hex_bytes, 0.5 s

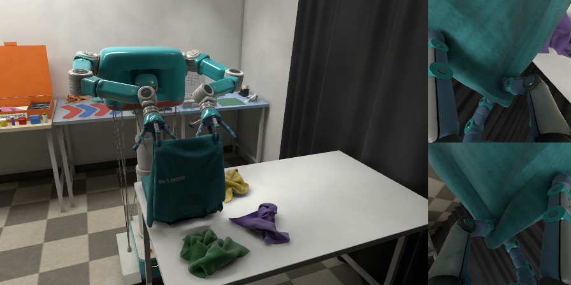R -188 458 1048, 29 65 -70, 25 -76 -60, 3, tips 0 -10 120, 83 0 119, 0 6 118, -83 0 119. L 22 459 1132, 27 65 -71, -23 76 61, 3, tips 0 8 119, 85 0 118, 0 -8 119, -76 0 122. Base. Camera 1615, 1 39 92, 100 -3 0

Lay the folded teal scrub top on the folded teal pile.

80860C73984F806805FFF8008008008008008008008008008008008007FA9F273A7B7806806FFF800800800800800800800800800800800800800800800
